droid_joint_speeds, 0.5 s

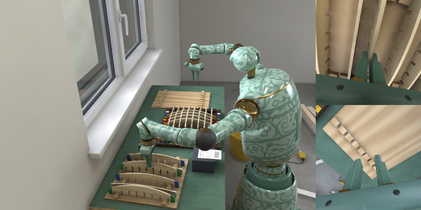R joints 136 51 -114 84 -108 111 -86, 589 -346 181, 0 0 -100, 98 -18 0, 25. L joints 126 76 -112 88 127 -106 56, 513 518 79, -1 1 -100, -20 98 2, 5. Torso joints 165. Base. Camera -97 1543 1001, 42 -79 -45, -90 -44 -6

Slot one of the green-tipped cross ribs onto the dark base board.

[0.01, 0.00, -0.01, 0.00, 0.01, 0.00, 0.00, 0.77, 0.49, -0.13, -0.09, 0.10, 0.46, -0.52, 0.51, 1.00, -0.002, 0.000, 0.000, 0.000]
